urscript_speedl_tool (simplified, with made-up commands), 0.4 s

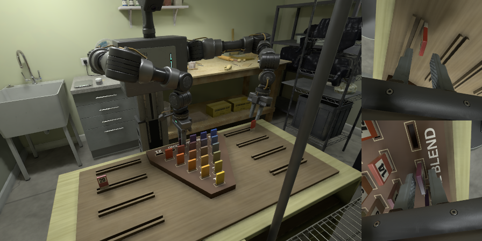R -12 495 746, 0 100 0, -40 0 91, 22. L 378 468 915, -20 97 -13, 54 0 -84, 29. Base. Camera 571, -2 46 89, 100 4 0

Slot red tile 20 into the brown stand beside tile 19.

right: speedl(in_tool([0.021, -0.005, -0.091, 0.00, 0.00, 0.00]), a=5)
right: rq_move(203)
left: speedl(in_tool([0.000, 0.000, 0.000, 0.00, 0.00, 0.00]), a=5)
left: rq_move(187)
set_base([0.000, 0.000, 0.000])
